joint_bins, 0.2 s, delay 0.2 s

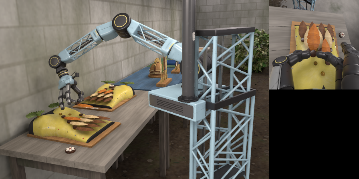R joints -13 61 37 71 -13 88 -70, 600 423 955, -59 -10 -80, -39 90 18, 16, tips 0 -23 159, 30 95 177, 0 16 161, -30 94 176. Torso joints 530. Base. Camera -791 1042 1399, 77 -58 -25, -61 -79 -4

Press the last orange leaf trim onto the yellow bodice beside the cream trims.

126 131 127 125 127 129 128 2 128 128 128 128 128 128 128 129 129 128 128 128 128 128 128 128
